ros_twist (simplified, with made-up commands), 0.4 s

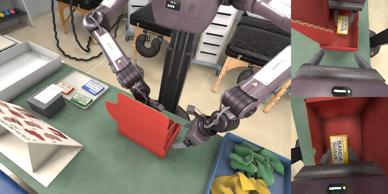R 469 25 822, 2 25 -97, 99 -13 -1, 53. L 499 179 889, -7 -50 -86, -99 14 0, 100. Base. Camera 927 169 1508, -65 -24 -72, -40 91 6

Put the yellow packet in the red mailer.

right_twist: {linear: {x: 0.001, y: 0.001, z: -0.045}, angular: {x: 0.00, y: 0.00, z: 0.00}}
right_gripper: {position: 0.043}
left_twist: {linear: {x: 0.000, y: -0.001, z: 0.000}, angular: {x: 0.00, y: 0.00, z: 0.00}}
left_gripper: {position: 0.100}
cmd_vel: {linear: {x: 0.000, y: 0.000}, angular: {z: 0.000}}
